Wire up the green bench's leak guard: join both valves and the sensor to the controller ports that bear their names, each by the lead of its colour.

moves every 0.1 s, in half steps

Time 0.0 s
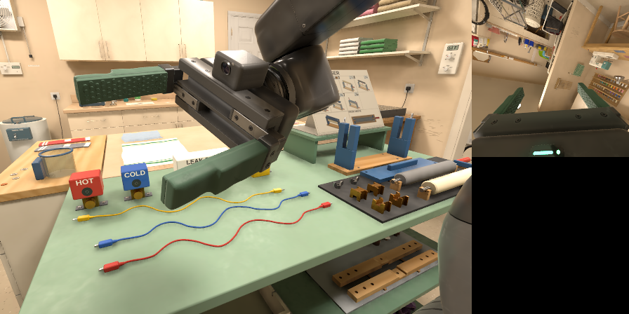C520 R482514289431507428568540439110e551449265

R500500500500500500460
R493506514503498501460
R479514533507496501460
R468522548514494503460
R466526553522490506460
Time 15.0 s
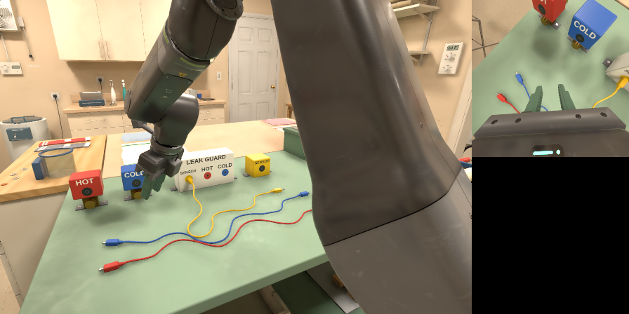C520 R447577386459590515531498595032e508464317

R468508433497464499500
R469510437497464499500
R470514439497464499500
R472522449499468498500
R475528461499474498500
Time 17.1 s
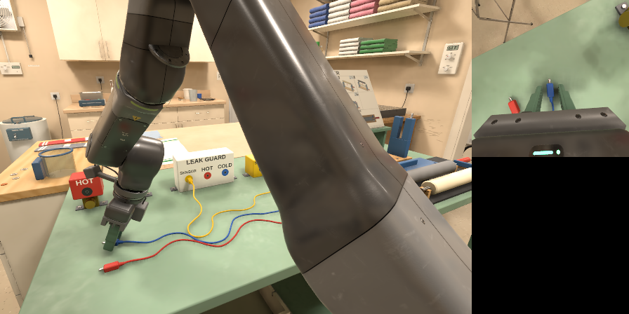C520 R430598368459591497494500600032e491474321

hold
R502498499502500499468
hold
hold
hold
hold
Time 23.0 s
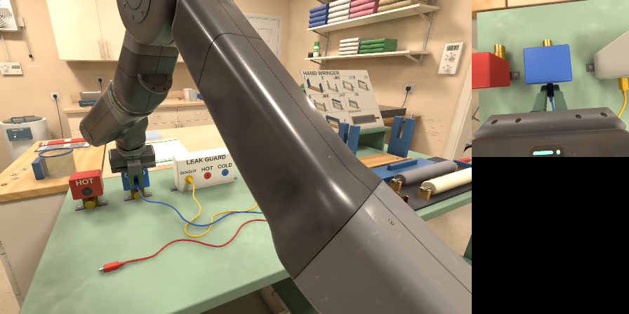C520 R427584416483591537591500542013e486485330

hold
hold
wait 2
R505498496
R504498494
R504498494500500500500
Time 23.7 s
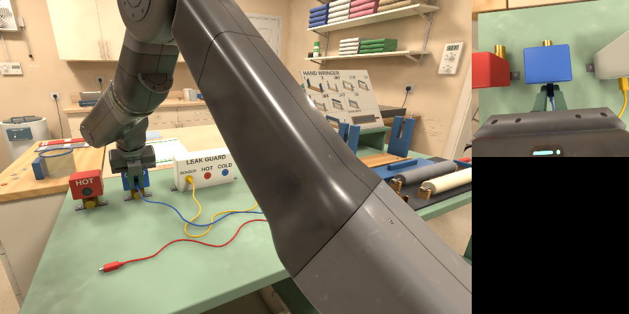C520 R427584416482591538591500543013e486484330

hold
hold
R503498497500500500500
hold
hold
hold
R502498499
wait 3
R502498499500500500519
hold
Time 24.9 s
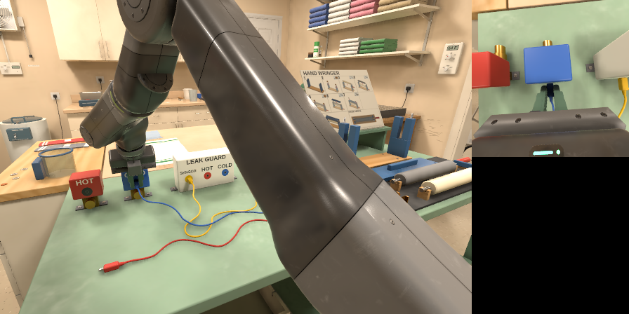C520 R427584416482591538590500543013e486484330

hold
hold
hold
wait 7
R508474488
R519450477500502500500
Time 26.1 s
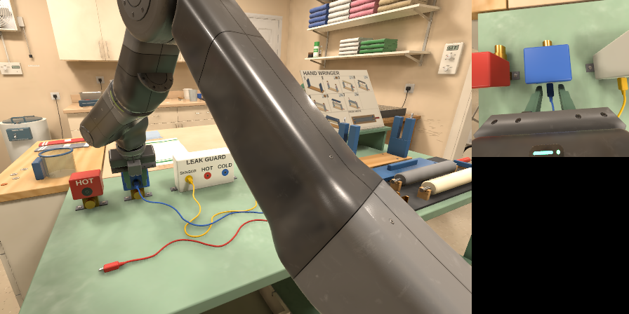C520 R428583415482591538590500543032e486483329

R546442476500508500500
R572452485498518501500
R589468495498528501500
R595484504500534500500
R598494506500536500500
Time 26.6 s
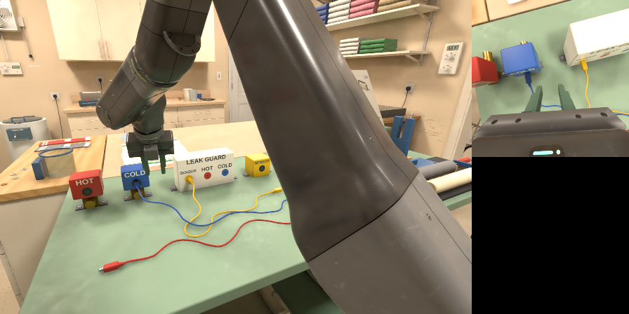C520 R447572413489591540597501524032e498472324

R598498506500536500500
R599498508502536499500
R599500508502536499500
R597502509499538498500
R597502509499538498500
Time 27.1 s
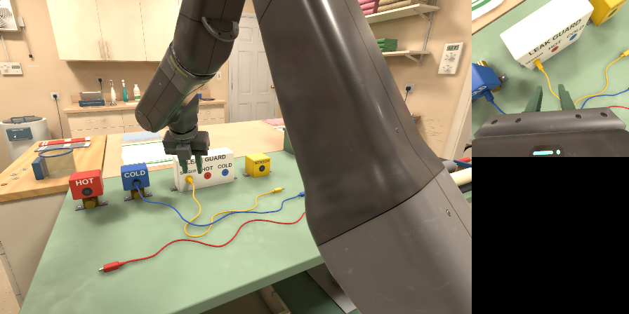C520 R473573415504591541599500490032e507468324

R597504509500536500500
R597504509500536500500
R597506509500538500500
R597506509500538500500
R596506507500536500500
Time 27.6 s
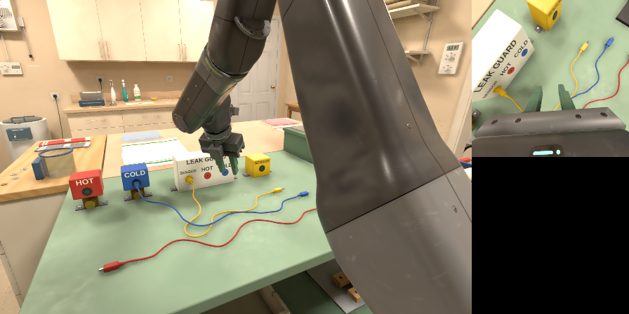C520 R499574418518591537590501456032e514467327

R596504507500536500500
R596506507501536497500
R594508508501536497500
R594510508500536500500
R594510508500538500500
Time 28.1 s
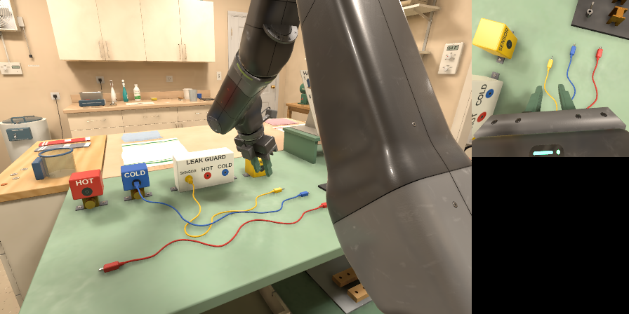C520 R525577421529591529570500428032e522467333

R593512509500538500500
R589514510500534500500
R582520509500528500500
R568526508502522499500
R546530507501512497500
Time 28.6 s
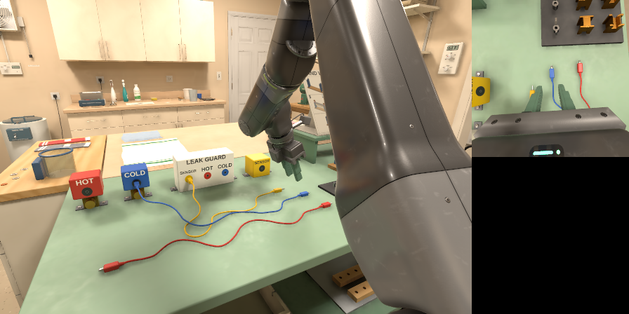C520 R548582424536591519546501411032e530471341

R526530504499506498500
R512520503500502500500
R507512501
R504506498
hold
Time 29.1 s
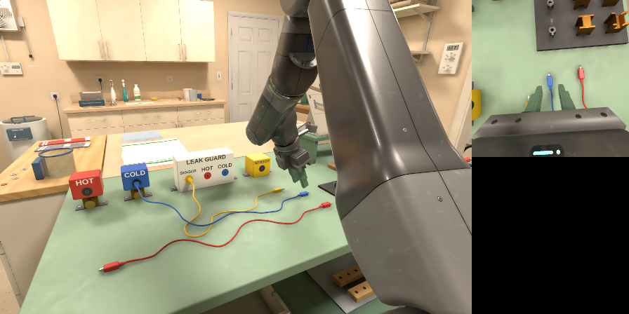C520 R552588425537591518543500410032e531474345

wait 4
R497500499
hold
hold
hold
R507514501
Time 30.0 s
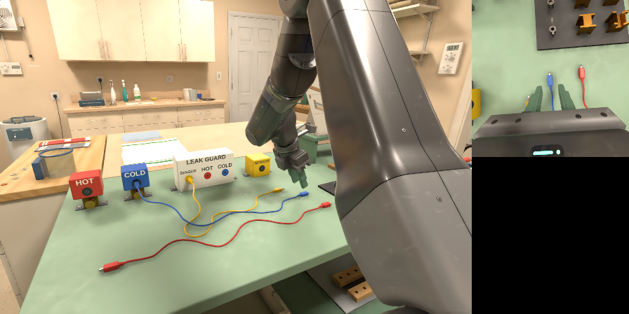C520 R552588425537591518544500410032e531475345

R513530505
R516538508
R516534508502502499500
R513526505
R510518502
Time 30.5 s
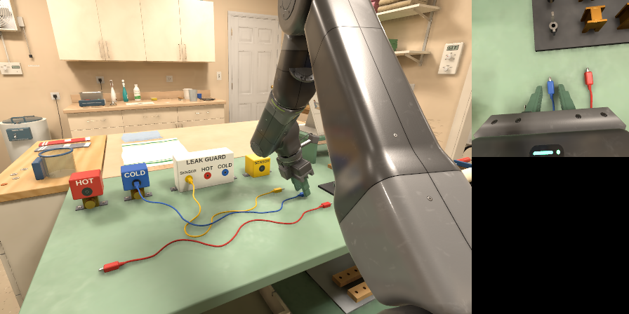C520 R555597427538591518543501410032e532480351

R504510500
hold
hold
R499498498500500500468
hold
hold
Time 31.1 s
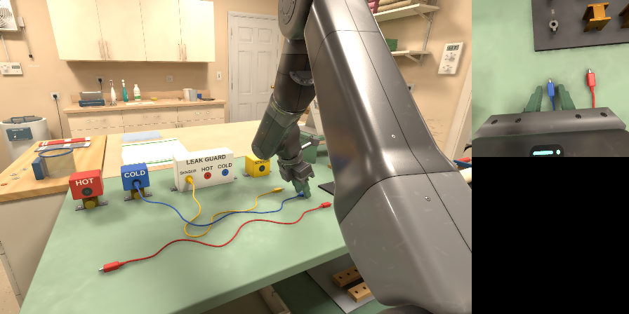C520 R556598428538591518543501410032e532480352

hold
hold
hold
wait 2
R501476497500496500500
R499452498500492500500
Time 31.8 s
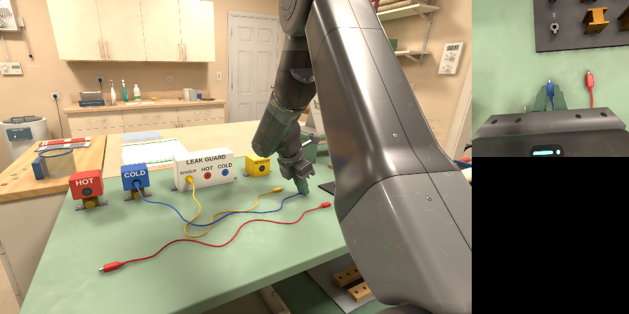C520 R556595428537591519545500411013e532479351

R491446499500484500500
R479452502500472500500
R467462503499466498500
R455472502500464500500
R449482502500462500500
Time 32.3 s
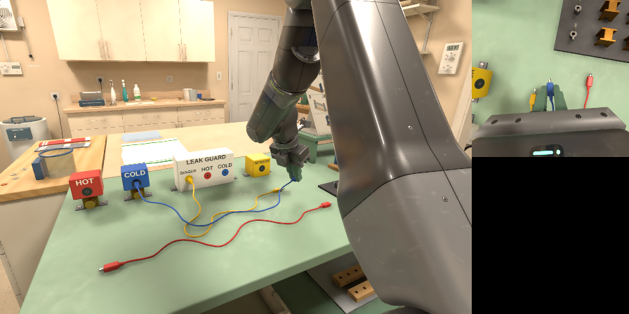C520 R548585429531591529568500427013e531472343

R448488500500462500500
R446492501500462500500
R446494501500462500500
R446496501500462500500
R446498501501462502500
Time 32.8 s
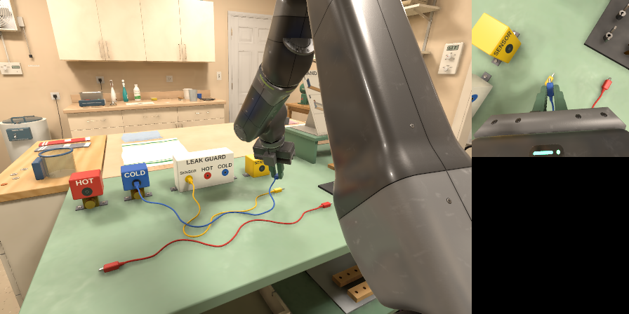C520 R533583429519591538590499456013e528470338

R446498501501462502500
R446498501500462500500
R444498502500462500500
R444498502500462500500
R446500501498462501500
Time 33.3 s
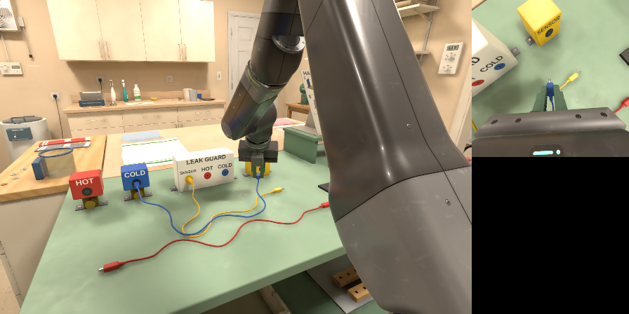C520 R518583430505591542600499490013e524470337

R446502501498462501500
R445502504501462502500
R446502505500462500500
R447504509500462500500
R452510514500464500500
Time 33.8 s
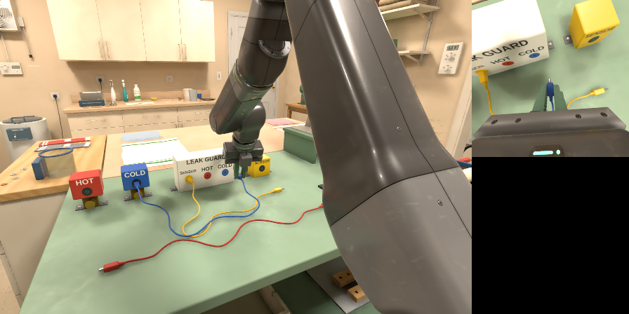C520 R503585432489591540597500526013e521472338

R464514522500466500500
R473516529500472500500
R481514532501482502500
R485510530
R490504524500498500500
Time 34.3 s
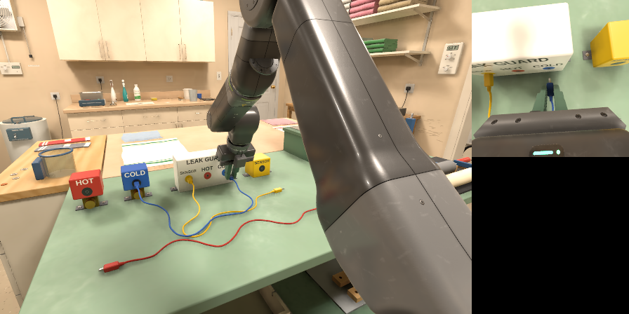C520 R496589440482591538591500542013e518478345

R493500514
R498496505
R501498502
hold
hold
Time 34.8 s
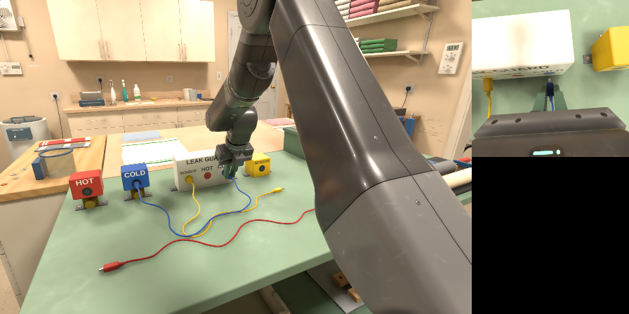C520 R495589442482591538590500543013e518479347

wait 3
R497496503
R495494509
R496496510
R496498510
R496498510
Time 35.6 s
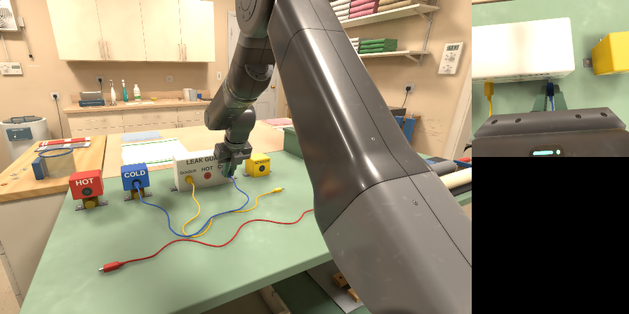C520 R494588444482591537590500543013e517481348

R494498511
R493498514
R492498516
R491498521
R490498524
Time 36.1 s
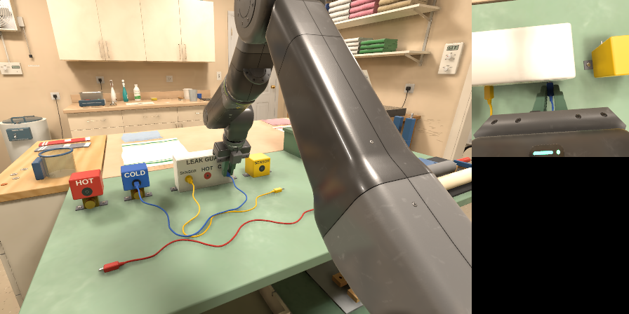C520 R493588446483592536590500543013e516483350

R491498519
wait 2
R491498519
hold
R496498510
R498498501
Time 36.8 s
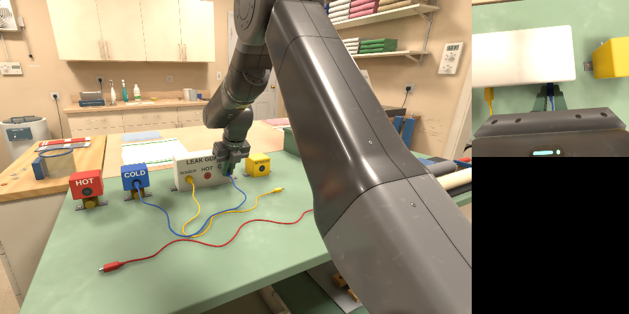C520 R493588446483592536590500543013e516483350

R501498497
R500498496
hold
hold
R501498497500500500519
hold
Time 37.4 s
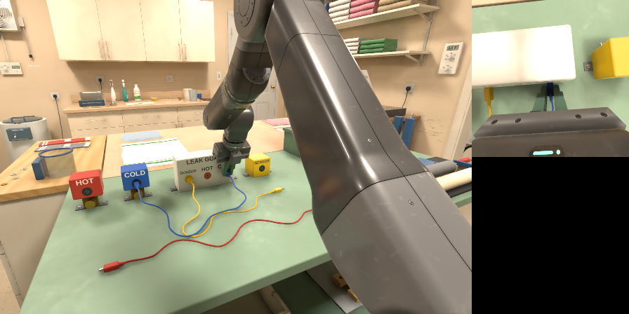C520 R493588446483591538590500543013e516482349

hold
hold
R501498497
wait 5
R502498499
hold
hold
hold
R508472488
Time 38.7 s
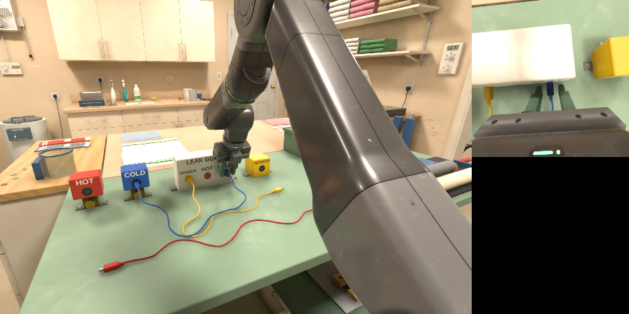C520 R493588446483591538590500543032e516482349

R516448476500504500500
R529442466501514502500
R541454463500526500500
R550468464500534500500
R555482466500538500500
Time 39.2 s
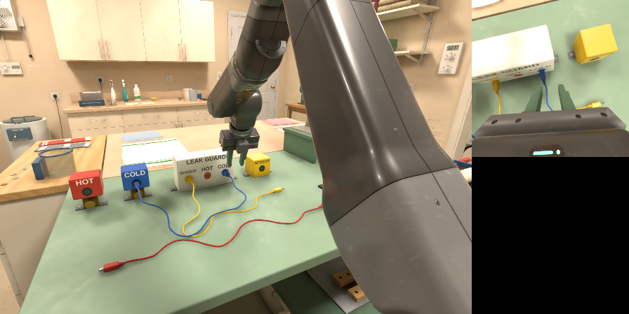C520 R502576438489591540596500526032e521472338

R558490467500538500500
R558494467500538500500
R556496468500538500500
R559498469500538500500
R559500469500538500500
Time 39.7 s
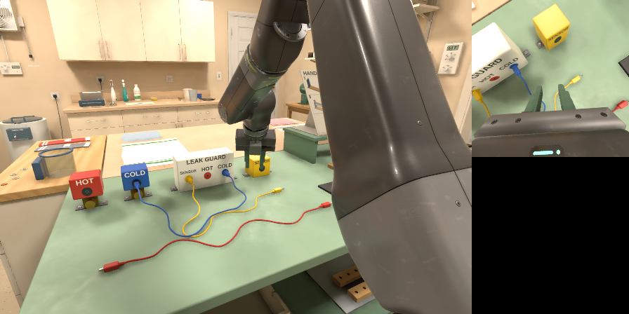C520 R518575430504591542600501490032e525466332

R560500468498540501500
R558500467498540501500
R558502467500538500500
R558504467499538498500
R558504467499538498500
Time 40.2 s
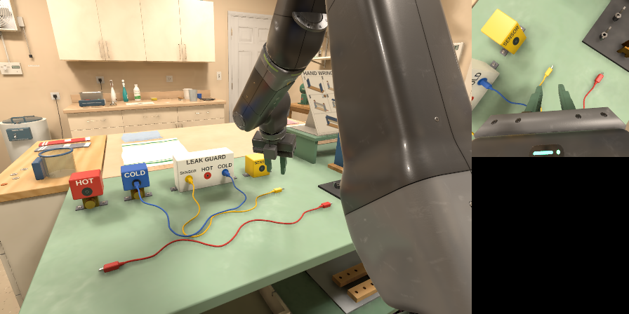C520 R534576421518591537589500455032e529464329

R559504469500538500500
R559504469500538500500
R558506467500538500500
R558508467500538500500
R557510470500538500500
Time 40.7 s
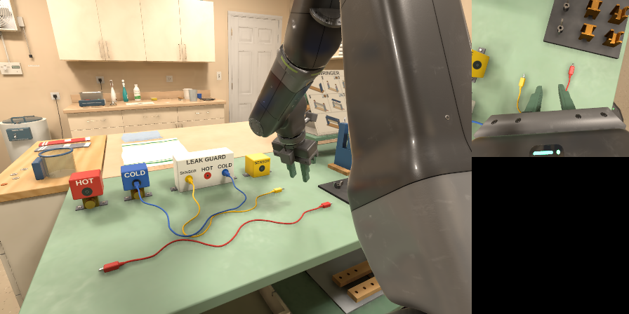C520 R549578413530591528568501426032e534463329

R555514470500538500500
R550518475500534500500
R544522481500528500500
R533530491500518500500
R522532500500510500500
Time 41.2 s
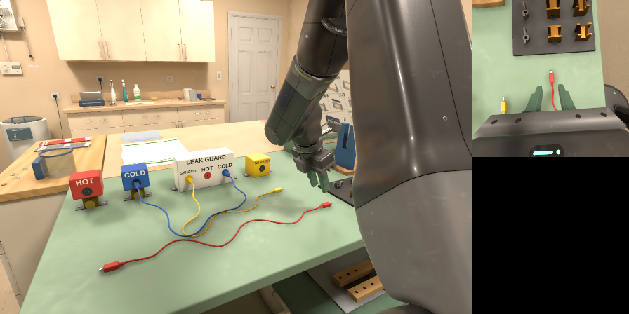C520 R562584408536591519544501410032e537465333

R512524502
R506512500499502498500
R504504498
R502502499500500500500
hold
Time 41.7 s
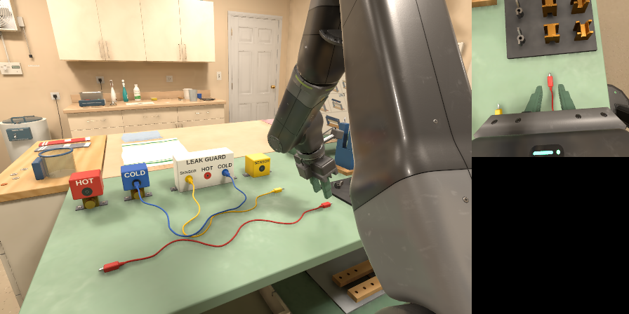C520 R564588408537591517542500409032e537467336

R499500498
hold
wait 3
R507514501
R513530505
R516538506
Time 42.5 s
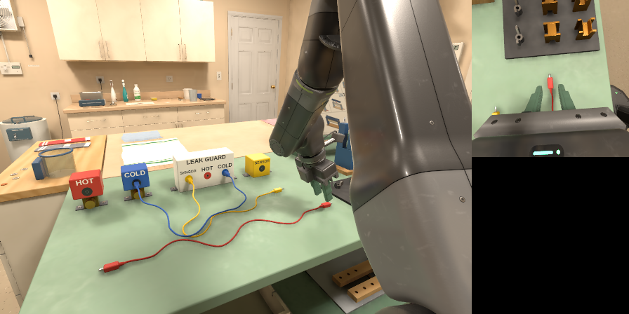C520 R565591409537591517542500409032e538469339

R515534505
R512526502
R507518501
R504508500
hold
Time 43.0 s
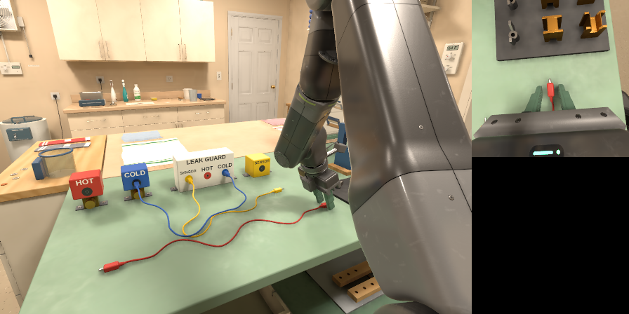C520 R568598411537591517542500409032e539473344

hold
R499498498500500500468
R499500498
hold
hold
hold
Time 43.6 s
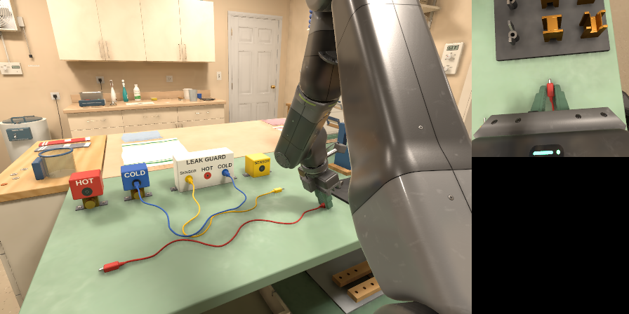C520 R568598411537591517542500409013e539473344

hold
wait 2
R499476498
R496454500500496500500
R481444501500486500500
R465448504500476500500
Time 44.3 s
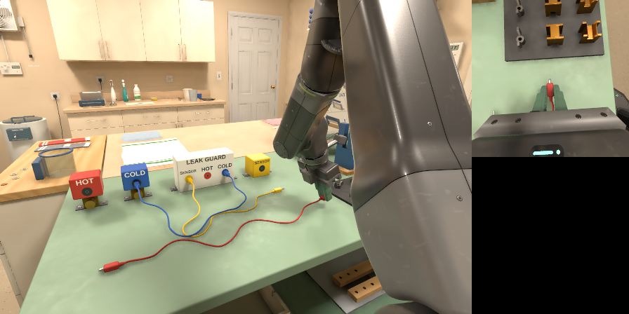C520 R566591411536591519547500412013e539469339

R447460509500470500500
R436474512500466500500
R431486512500464500500
R430490510501464502500
R430492510501464502500
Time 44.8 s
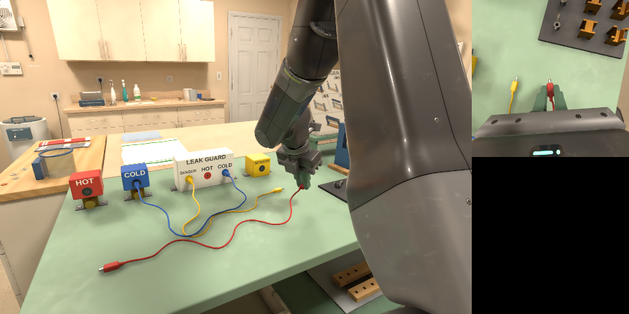C520 R549584414528591529572500430013e533465333

R430494510500464500500
R430496510500464500500
R430496510500464500500
R430498510501464502500
R430498510499464503500
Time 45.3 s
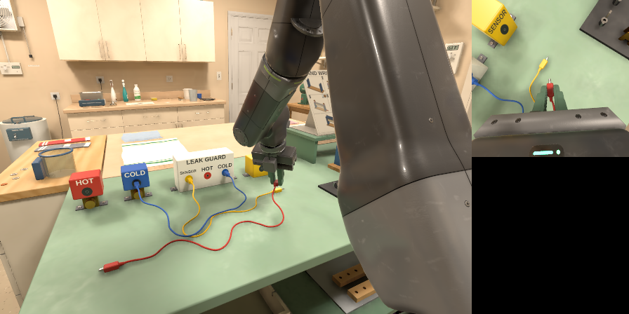C520 R530583417517591537591500459013e527465331

R430500510498464501500
R430500508500464500500
R430500508500464500500
R430498510501464502500
R431498512501464502500
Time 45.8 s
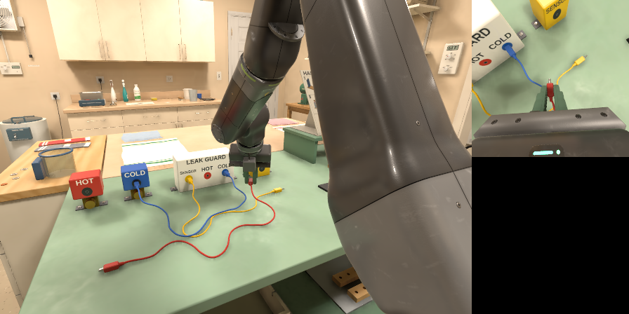C520 R511583420503592540600500492013e521467331

R431500512500464500500
R431502512500464500500
R431502512500464500500
R433504515501464502500
R436508518501466502500
